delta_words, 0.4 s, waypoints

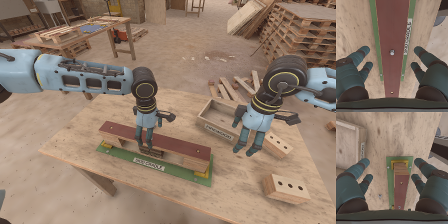R 237 362 246, -1 100 0, -30 0 -95, 84, tips 19 -50 131, 19 50 131, -19 50 131, -19 -50 131. L -65 415 301, 0 100 0, -30 0 -95, 83, tips 19 49 131, 19 -50 131, -19 -50 131, -19 49 131. Base. Camera 563, 0 71 71, 100 0 0

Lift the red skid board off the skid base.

R right 0 close 1t500500500i500500501m500500501r500500501 L left 1 down 32 near 1 close 16t500491500i500508500m500507500r500493500 B500500500
